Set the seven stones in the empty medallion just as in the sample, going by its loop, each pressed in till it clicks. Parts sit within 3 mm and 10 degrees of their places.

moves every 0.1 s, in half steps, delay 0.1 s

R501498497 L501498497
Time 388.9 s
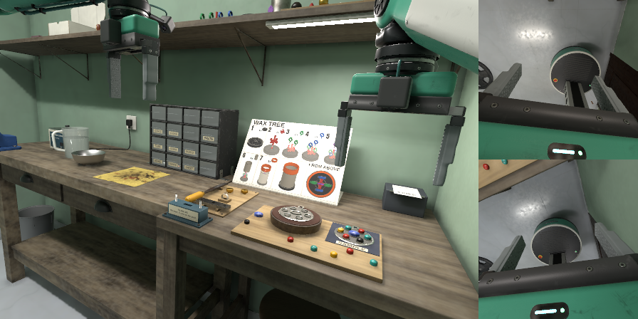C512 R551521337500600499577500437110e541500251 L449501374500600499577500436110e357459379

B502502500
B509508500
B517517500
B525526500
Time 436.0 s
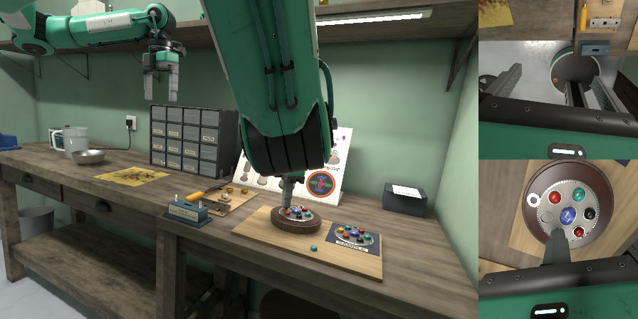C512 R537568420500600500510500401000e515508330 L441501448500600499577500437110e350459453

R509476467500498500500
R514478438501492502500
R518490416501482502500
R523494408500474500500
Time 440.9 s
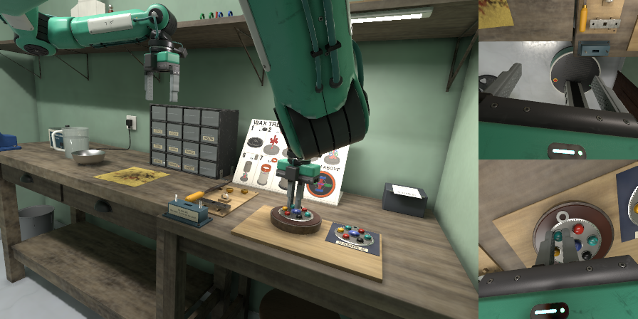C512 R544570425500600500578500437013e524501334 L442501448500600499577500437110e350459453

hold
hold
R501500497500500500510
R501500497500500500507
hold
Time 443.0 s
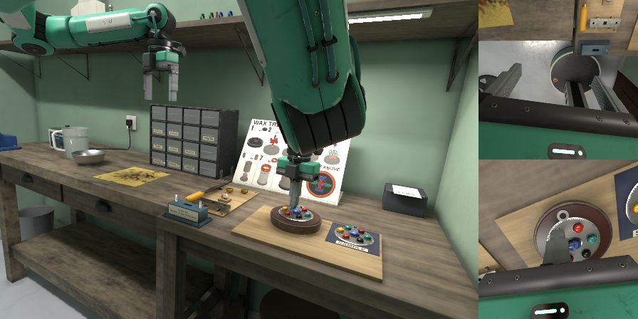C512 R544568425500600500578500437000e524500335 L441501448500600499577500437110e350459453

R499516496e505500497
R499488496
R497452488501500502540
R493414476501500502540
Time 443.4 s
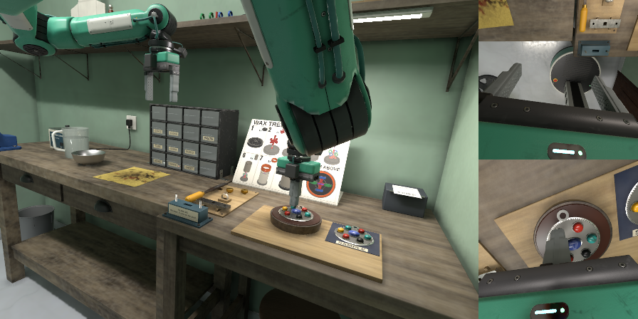C512 R544566425500600499578500437000e527500333 L442502449500600499577500437110e350459453

R486402457502500499540
R480410441500500500540
R482430440500500500540
R487452451500500500540
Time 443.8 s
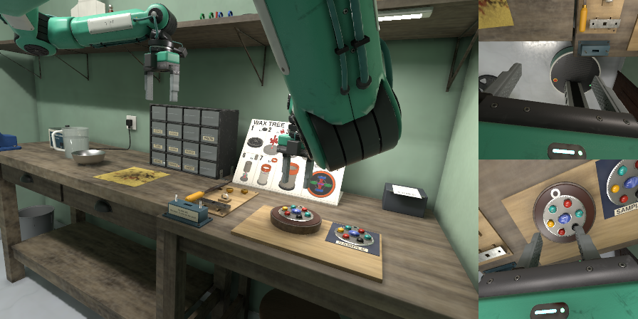C512 R541547416500600500578500437073e531503322 L441501448500600499577500437110e350459453

R491472468498500501528
R494488484
hold
hold
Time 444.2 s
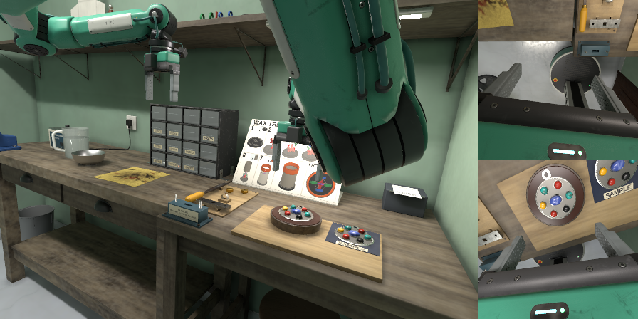C512 R539542411500600500578500437110e531504319 L442501448500600499577500437110e350459453

hold
hold
hold
R501498497
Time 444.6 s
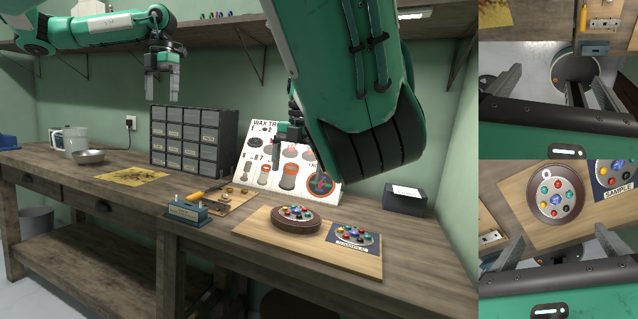C512 R539542411500600500578500437110e531504319 L442501448500600499577500437110e350459453

hold
hold
hold
hold
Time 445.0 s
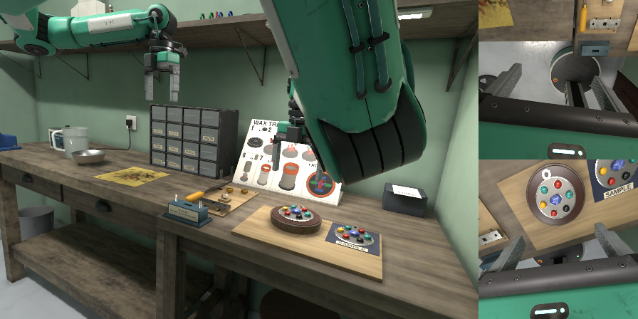C512 R539542411500600500578500437110e531504319 L442501448500600499577500437110e350459453

done
